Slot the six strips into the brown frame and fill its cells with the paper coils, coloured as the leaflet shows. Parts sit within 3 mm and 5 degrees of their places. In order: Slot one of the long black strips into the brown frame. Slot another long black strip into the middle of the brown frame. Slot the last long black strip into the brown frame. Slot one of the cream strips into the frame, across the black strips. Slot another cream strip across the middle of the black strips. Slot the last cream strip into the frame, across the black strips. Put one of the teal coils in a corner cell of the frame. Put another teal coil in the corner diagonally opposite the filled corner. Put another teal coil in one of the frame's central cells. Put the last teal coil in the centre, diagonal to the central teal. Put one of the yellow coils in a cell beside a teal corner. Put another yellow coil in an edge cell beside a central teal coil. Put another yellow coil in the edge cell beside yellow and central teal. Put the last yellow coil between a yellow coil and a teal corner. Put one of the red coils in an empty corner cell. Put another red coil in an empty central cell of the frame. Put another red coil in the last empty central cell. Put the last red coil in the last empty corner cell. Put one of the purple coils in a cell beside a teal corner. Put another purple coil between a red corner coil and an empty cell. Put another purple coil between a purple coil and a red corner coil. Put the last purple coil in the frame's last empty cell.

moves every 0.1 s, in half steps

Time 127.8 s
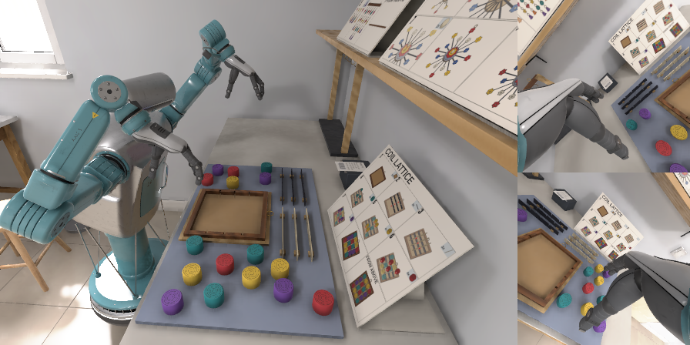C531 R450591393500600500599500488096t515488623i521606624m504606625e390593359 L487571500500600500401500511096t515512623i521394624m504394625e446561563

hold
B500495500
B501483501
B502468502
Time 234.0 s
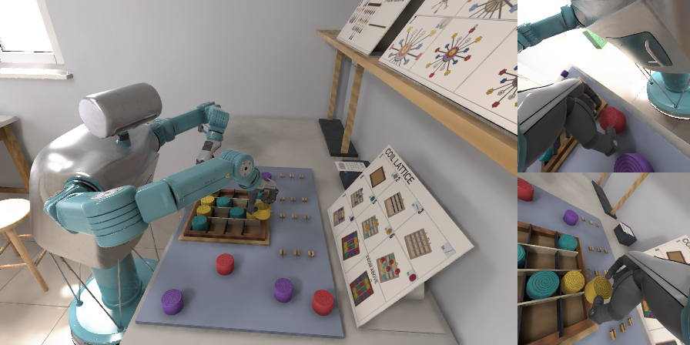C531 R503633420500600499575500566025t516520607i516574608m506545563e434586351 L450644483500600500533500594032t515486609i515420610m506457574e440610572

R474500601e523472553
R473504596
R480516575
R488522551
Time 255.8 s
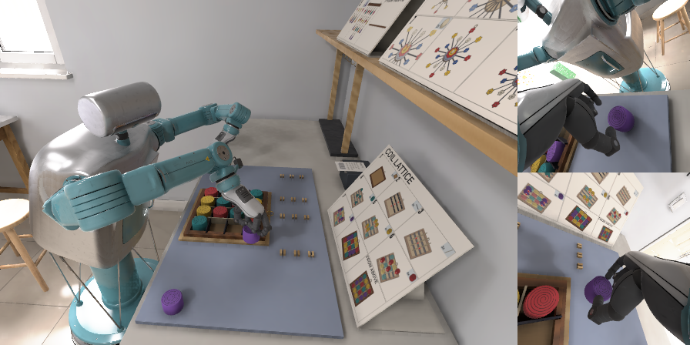C531 R494633395501600500575499434025t517519607i517574608m506544563e429578351 L459641501501600500576500565033t516486609i515420610m506457574e443612569

R445504596501520502500 L489528520501498502500
R448506592501520502500
R456514576501516502500 L500502500500500500500
R469522554500512502500
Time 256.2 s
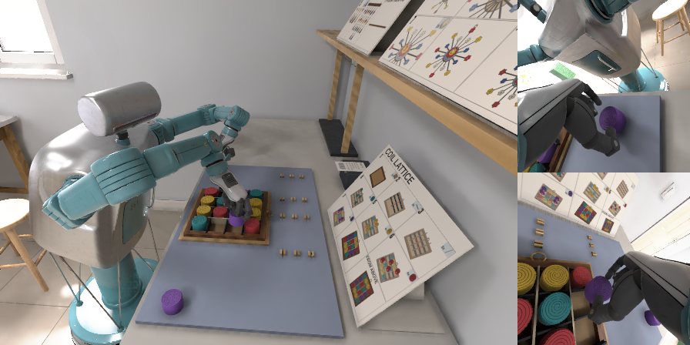C531 R484635412501600500566499425025t517519607i517574608m506544563e435573365 L458644502500600500575500566033t516486609i515420610m506457574e441613571

R483518529 L500500500
hold
R500500500502500500500
hold
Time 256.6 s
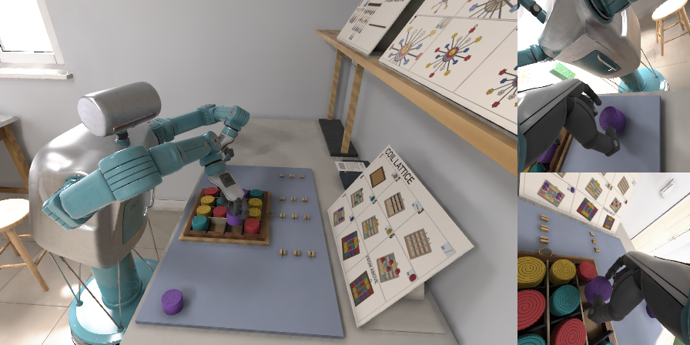C531 R482637414500600500565500424025t517519607i517574608m506544563e437574368 L458644502500600500575500566033t516486609i515420610m506457574e440613571

R500502500
R499508498 L502508500
R499516498 L502514500
R500526498e503504503 L502516500
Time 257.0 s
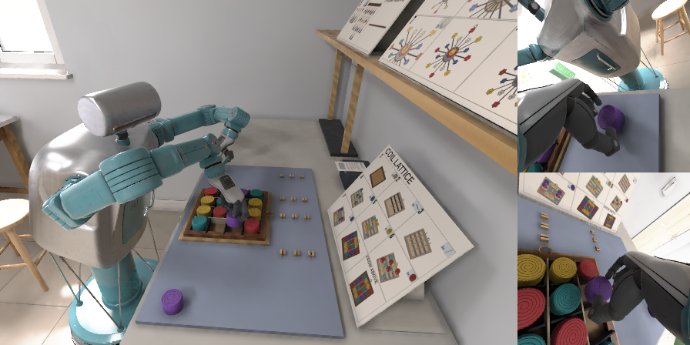C531 R482639414500600500565500424025t517519607i517574608m506544563e437574368 L458646502500600500575500566033t516486609i515420610m506457574e440614571

R500532500 L500512500
R500532500
R500530500 L500502500
R500520500
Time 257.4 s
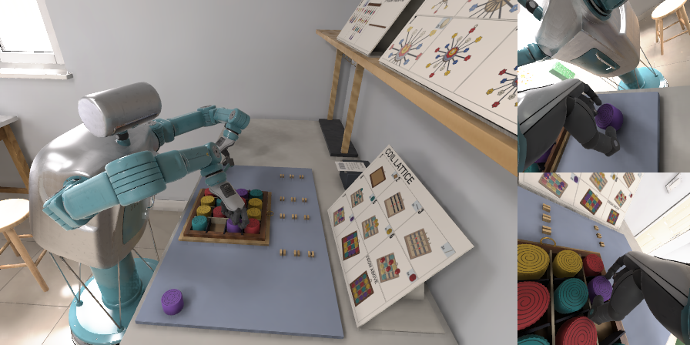C531 R482646414500600500565500424025t517519607i517574608m506544563e439576368 L458647503500600500576500566033t516486609i515420610m506457574e440614572

hold
hold
R500500500500498500500t499505499i500496499 L498500500500498500500t500497498i500503498
Rt500502500i500499500 Lt501492498i501508498
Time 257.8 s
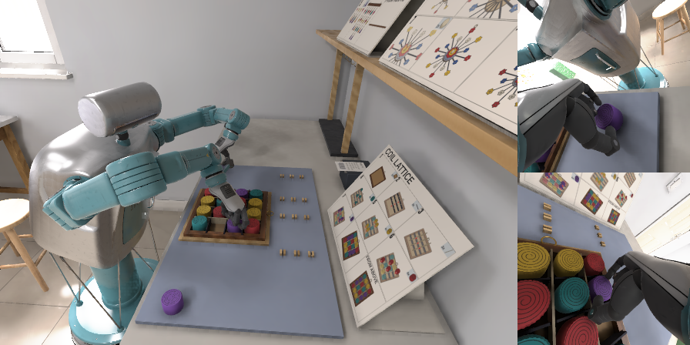C531 R482646414500600500566500425025t517519607i516574608m506544563e439577368 L458647503500600500575500566030t516484608i516422609m506457574e440614572

Rt500499500i500501500 Lt500497500i500501500
Rt499498500 Lt500497498i500503498m500500498
Ri500502500 Lt500498498m500500497
R499496498500496500500t500497501i500503500 Lt501496498i501504498m500500497
R494476488500484500500t500496502i499505502m500500501 Lt500497499m500500497
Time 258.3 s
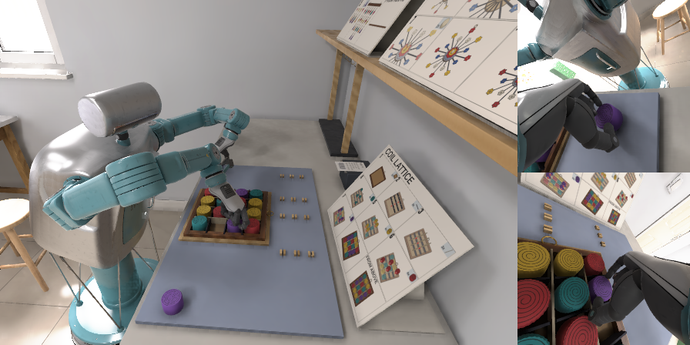C531 R482646414500600500567500425028t516517607i516576608m506544563e439577368 L458647503500600500575500566025t516481606i516425607m506457572e440614572

R489458479500468500500m500499505 L500494498t500496499i500504499m500500497
R482462465500454500500m500499507 L501468494m500500497
R477478456500446500500m500499507 L504442484t500495499i500505499m500500497
R476490451500442500500m500500505e434522403 L512436458i501506499m500500497
